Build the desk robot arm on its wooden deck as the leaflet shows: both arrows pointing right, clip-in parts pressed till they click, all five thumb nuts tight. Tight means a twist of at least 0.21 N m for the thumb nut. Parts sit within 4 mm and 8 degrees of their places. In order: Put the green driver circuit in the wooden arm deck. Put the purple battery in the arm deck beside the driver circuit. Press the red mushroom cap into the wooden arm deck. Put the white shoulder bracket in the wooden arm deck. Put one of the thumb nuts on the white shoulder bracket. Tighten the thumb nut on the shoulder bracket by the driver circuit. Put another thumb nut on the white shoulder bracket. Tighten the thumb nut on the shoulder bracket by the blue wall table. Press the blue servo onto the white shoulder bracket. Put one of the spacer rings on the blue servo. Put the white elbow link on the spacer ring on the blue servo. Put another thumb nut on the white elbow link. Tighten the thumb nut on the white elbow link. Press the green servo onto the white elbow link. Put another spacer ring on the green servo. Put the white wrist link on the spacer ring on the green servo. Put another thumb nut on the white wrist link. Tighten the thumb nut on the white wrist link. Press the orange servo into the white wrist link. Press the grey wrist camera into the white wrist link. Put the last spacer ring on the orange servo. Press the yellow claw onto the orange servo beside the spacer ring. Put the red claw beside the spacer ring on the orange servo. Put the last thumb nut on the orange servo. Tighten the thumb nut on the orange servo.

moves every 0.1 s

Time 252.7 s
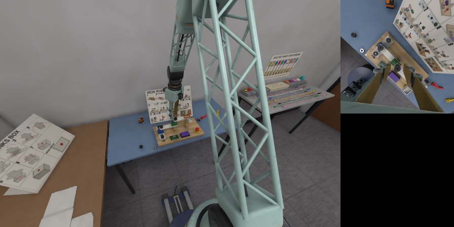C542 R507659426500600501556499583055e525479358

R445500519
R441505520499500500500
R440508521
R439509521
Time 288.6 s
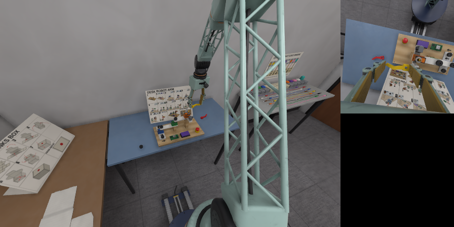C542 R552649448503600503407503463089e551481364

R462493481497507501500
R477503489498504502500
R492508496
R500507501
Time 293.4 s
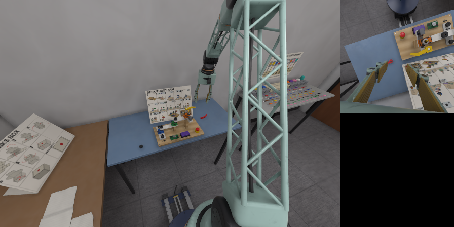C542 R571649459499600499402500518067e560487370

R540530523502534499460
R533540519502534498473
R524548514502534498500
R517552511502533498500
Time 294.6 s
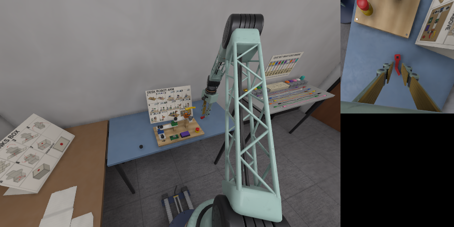C542 R586695469500600500454500589033e573520393

R500501500
hold
hold
R500503500
R499506500
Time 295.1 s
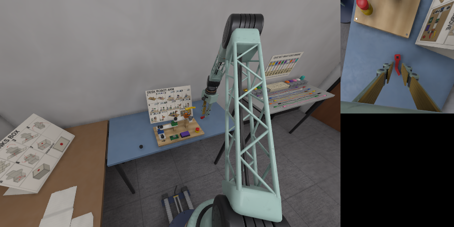C542 R586695469500600500454500589033e573520394

R499510500
R499511499
R500510499500499500500
R500507499
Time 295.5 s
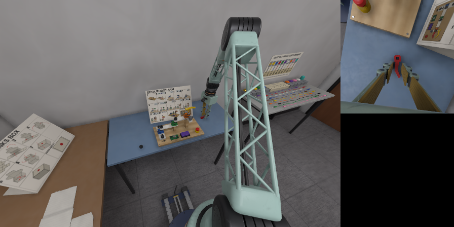C542 R586699468500600500454500589032e573523395

hold
hold
R500500500500500500467
R500500500
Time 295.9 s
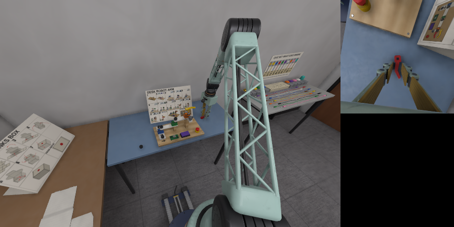C542 R586700468500600500453500588032e573524395

hold
hold
hold
hold
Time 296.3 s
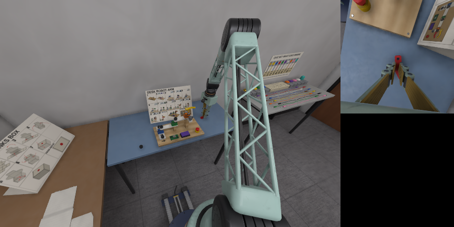C542 R586700468500600500453500588012e573524395

hold
hold
R500491500
R500480500500501500500
R499463499500502500500
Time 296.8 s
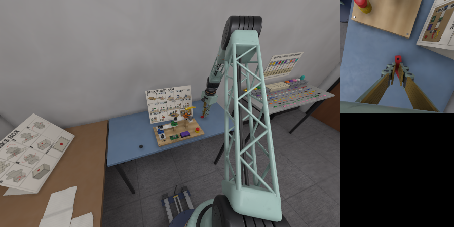C542 R586696468500600500454500589012e573521394

R498453498500504500500
R495444495499505500500
R492441493498506500500
R486441489498507500500
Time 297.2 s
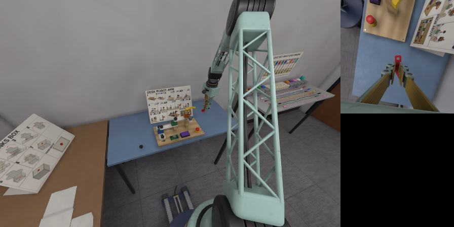C542 R584674467501600502460499592012e570505384

R481442484498508500500
R474448478498509501500
R467456473498509501500
R461468467498508501500
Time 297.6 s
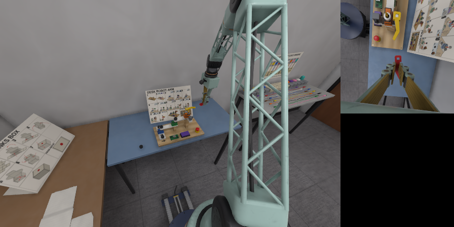C542 R574652458501600502472498596012e563488370

R456477462498508501500
R454484460498507501500
R454489461497506501500
R460499466497505501500
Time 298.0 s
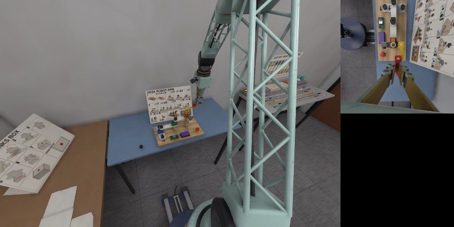C542 R555644442501600502483498598012e552475357

R469508473
R483511485498502502500
R493509495
R499506500
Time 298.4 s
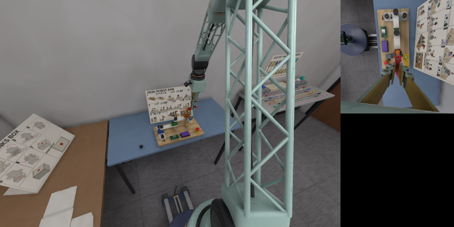C542 R547647434501600501486499599012e548474355

hold
R500501500
hold
hold
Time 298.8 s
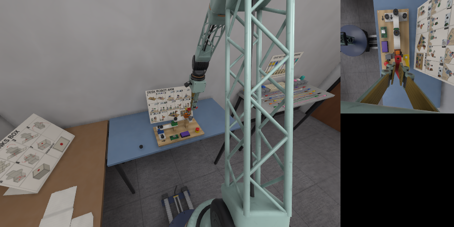C542 R547648434500600500486500599012e548475356

hold
hold
R501501499
R501503499500499499500
R501505500
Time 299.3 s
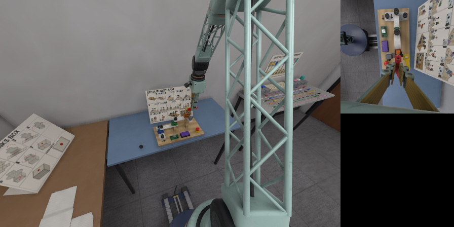C542 R547649434500600500485500599012e548475356

R500506500
R500506500
R500506500
R500505500
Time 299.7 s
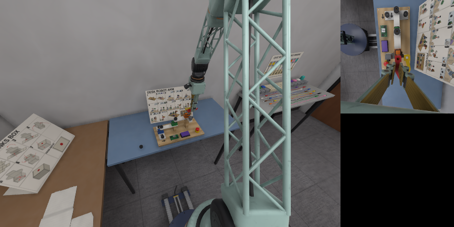C542 R547651434501600500485500599012e548476358

R500505500
R500505500
R500506500
R500506500
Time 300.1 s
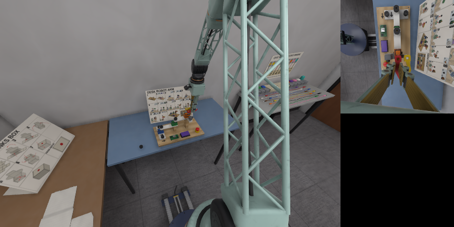C542 R547654434501600500485500599012e548477359

R500505500
R501503499
hold
hold
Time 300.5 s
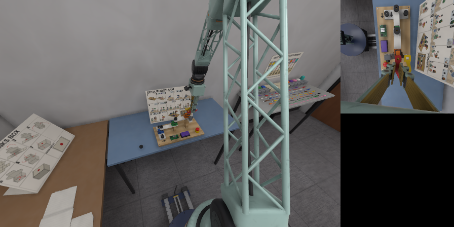C542 R547654434500600500485500599012e548478360

R500502500
R500502500500500500510
R500501500
R500500500
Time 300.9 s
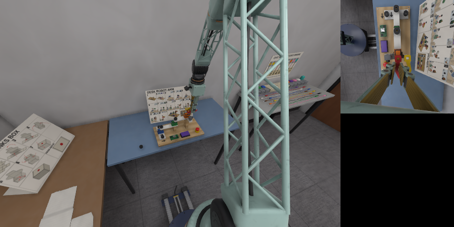C542 R547654434500600500485500599020e548478360

R500499500500500499500
hold
hold
hold
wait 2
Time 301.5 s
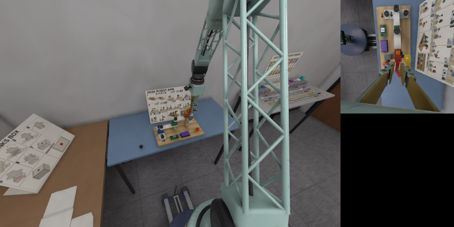C542 R547654434500600500485500599022e548478360

R500492499
R497483498500498500525
R485477492500493500500
R470480485500487500500
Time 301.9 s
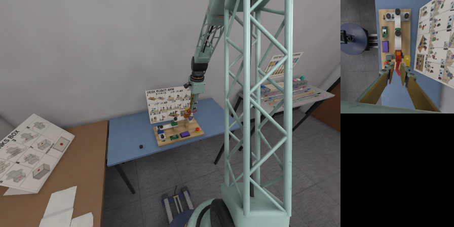C542 R544648433500600500481500598026e546474355

R457491478500480500500
R450503475499475500500
R448513474499472500500
R449515473499469500500
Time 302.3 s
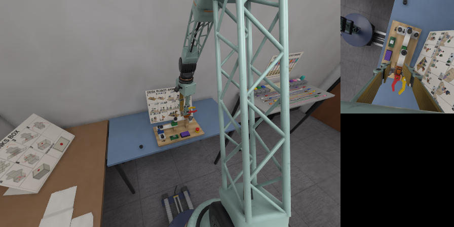C542 R525648422501600501449500586047e535471349

R451516474499467501500
R451517475499466501500
R451517474498465502500
R451516474498464502500
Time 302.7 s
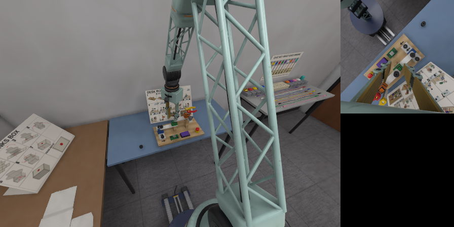C542 R504655411502600501414501550047e521472348

R452517475499464502500
R452517475499464502500
R452517475499464502500
R452517475499464502500
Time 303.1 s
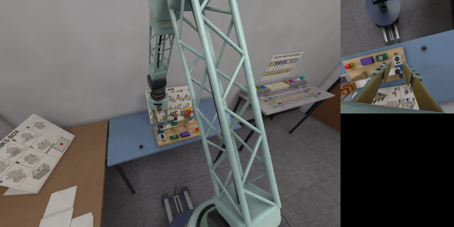C542 R483662401502600501400502499047e507475347

R451518474499465501500
R451520475499466501500
R452524476499468502500
R454529476499470502500
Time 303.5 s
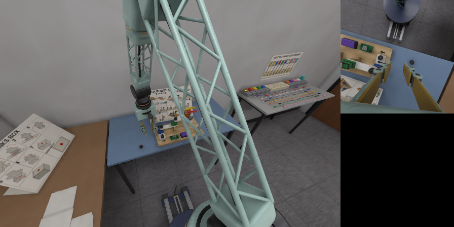C542 R463670390502600501414503450047e490480345

R458536478499473502500
R464541482499476502500
R477541488499482502500
R487536493499488502500
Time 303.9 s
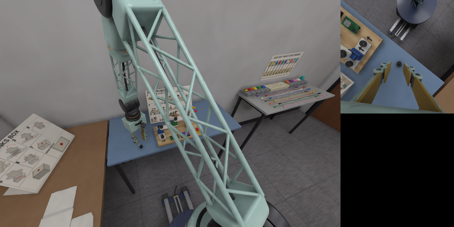C542 R448687382503600500436502423047e474492348

R495524498
R499513500500498502500
R501505500500500502500
hold
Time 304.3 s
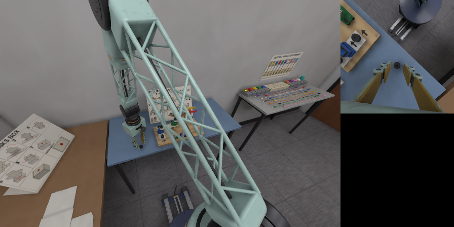C542 R447694381501600500441501420047e470497351

R500501500
hold
hold
hold
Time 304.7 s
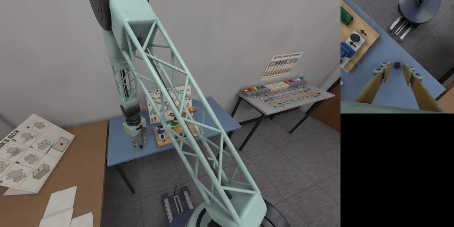C542 R447694381501600500440500420047e471498351

R500503501
R500507501
R499511501
R498512501
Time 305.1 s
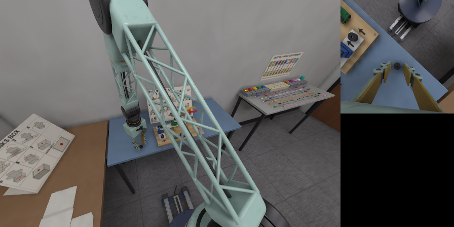C542 R447697381501600500440500420047e470500353

R499510501
R500507501
hold
hold
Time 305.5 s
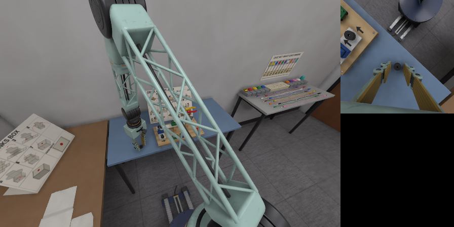C542 R447700382501600500440500420047e468502355

hold
R500500500500500501460
R500500500500500501460
R500500500500500500460
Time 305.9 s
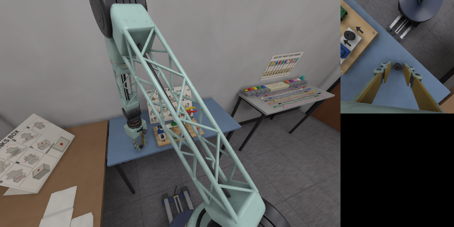C542 R447700382500600500440500420040e469502355

R500500500500500500460
R500500500500500500466
hold
hold
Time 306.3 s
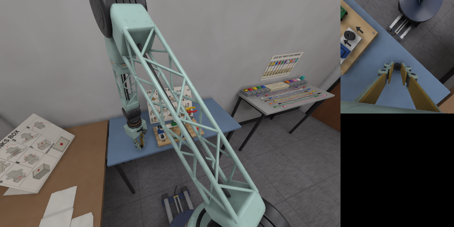C542 R447700382500600500440500420026e469502355

hold
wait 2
R501491501
R505481503500498500500
R517472508500493500500
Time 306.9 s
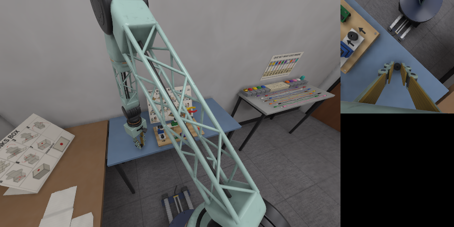C542 R447696382500600500441500419026e471499353

R529471515500487500500
R538471520499481500500
R541473523499478499500
R542476523500476498500
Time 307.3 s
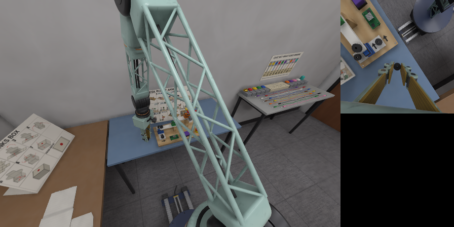C542 R462683390498600500464499407026e486489353

R541478523501474498500
R540478522501473498500
R539478521500472498500
R539479521500472498500
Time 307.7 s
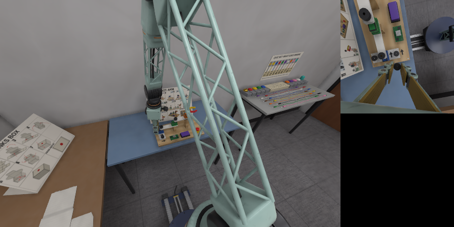C542 R479674399498600500503500400026e502482354

R539480521500472498500
R538480521501471498500
R538479521501471498500
R538479521501472499500
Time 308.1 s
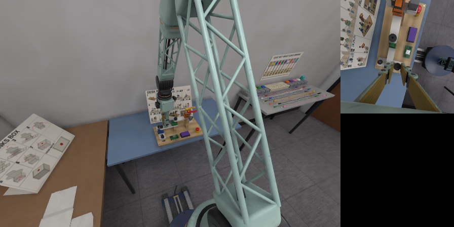C542 R495665408499600500545501410026e515477354

R538479521500472499500
R539479521500472498500
R539480522500472498500
R540478523501473498500
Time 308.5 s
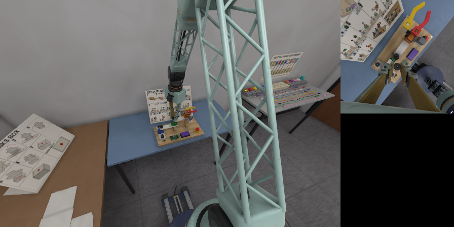C542 R512656418499600500577501437026e528474352

R542477523501474499500
R544477524501475499500
R545480524500477498500
R541487522500482498500
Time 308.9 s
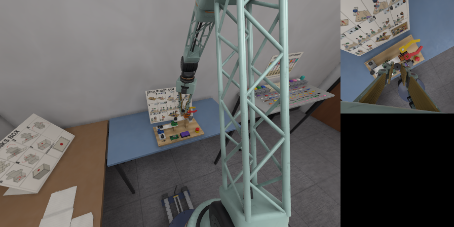C542 R530646428498600500595501470026e539472352

R534497519501487498500
R520505512501493498500
R507508504
R500507500
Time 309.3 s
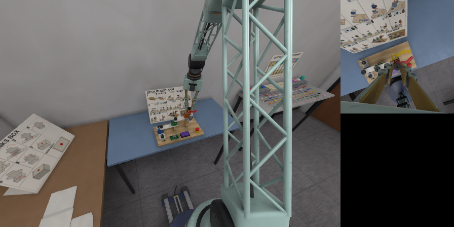C542 R540646433499600499598501481026e544474355

hold
R499501500
hold
hold
R500501500
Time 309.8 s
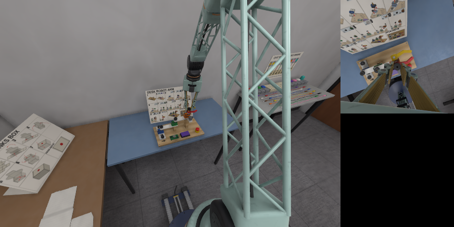C542 R540647433500600500598500481026e544474355

R499503500
R499504500
R499505499
R500505499
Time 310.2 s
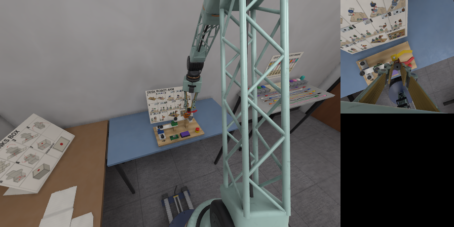C542 R539649433500600500598500481026e544475356

R500505500
R500505501
R500505501
R500504500
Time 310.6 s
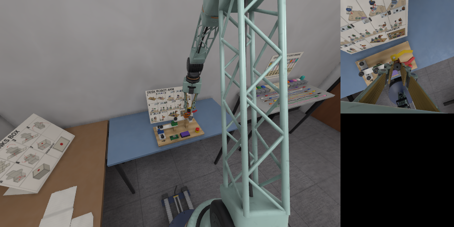C542 R539650433500600500598500481026e543475357

R500504500
hold
hold
R500504500500517501500
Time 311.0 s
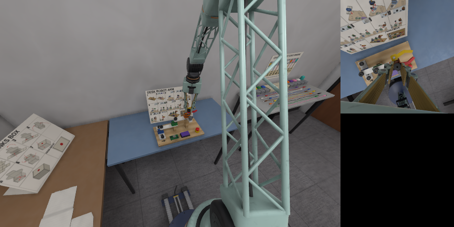C542 R539650433500600500598500479026e543475357

R500503500500534501500
R500503500500542501500
R499503500500542501500
R500503500500542501500
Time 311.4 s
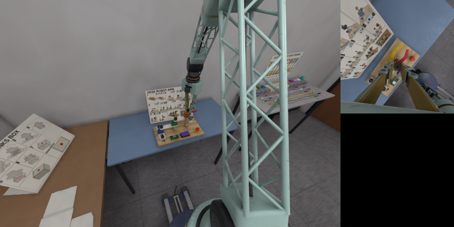C542 R539650433500600500568500427026e543475357

R500503500500542501500
R500503500500542501500
R500503501500542500500
R500503501500542500500
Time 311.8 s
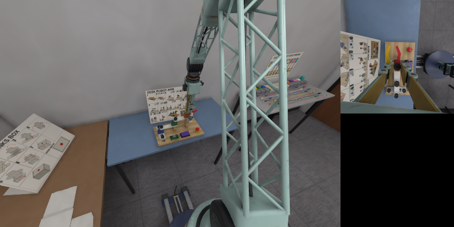C542 R539650433500600500513500401026e543476357

R500503500500542500500
R500503500501542500500
R500503500500543500500
R500503501500542500500
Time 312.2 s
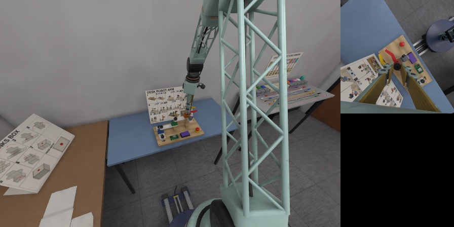C542 R539650433500600500452500412026e543476357

R500503500500542500500
R500503500501542500500
R500503500500542500500
R500503500500542500500
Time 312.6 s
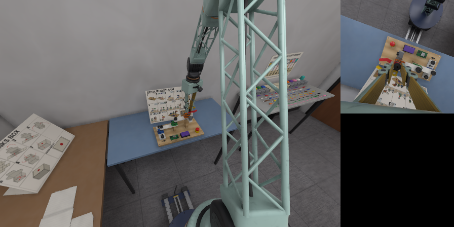C542 R539650433500600500410500456026e544476357

R500503500500542500500
R500503500500543500500
R500503500500543500500
R500503500500542500500
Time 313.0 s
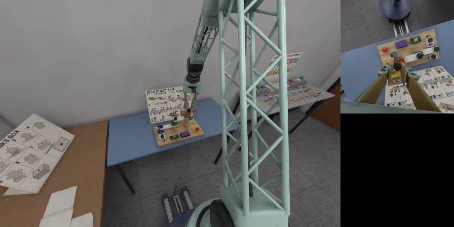C542 R539650433500600500401500517026e544476357

R500503500500542500500
R500503500500542500500
R500503500500542500500
R500503500500542500500
